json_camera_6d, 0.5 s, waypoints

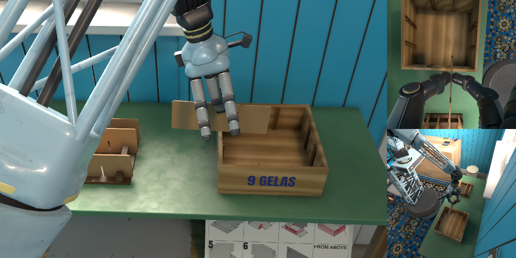R 65 -60 951, 29 76 59, -4 62 -78, 0, tips 0 -12 175, 30 126 156, 0 9 176, -30 126 156. Camera 773, 0 -77 -64
{"arm": {"position": [0.065, -0.060, 0.951], "rotation": [0.956, -0.206, -0.211, -0.039, 0.621, -0.783], "gripper": 0.000, "thumb": [0.000, -0.012, 0.175], "index": [0.030, 0.126, 0.156], "middle": [0.000, 0.009, 0.176], "ring": [-0.030, 0.126, 0.156]}}

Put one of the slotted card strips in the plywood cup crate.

{"arm": {"position": [0.192, -0.038, 0.958], "rotation": [0.960, -0.183, -0.214, -0.047, 0.645, -0.763], "gripper": 0.000, "thumb": [0.000, -0.003, 0.171], "index": [0.030, 0.127, 0.154], "middle": [0.000, -0.005, 0.169], "ring": [-0.030, 0.127, 0.154]}}
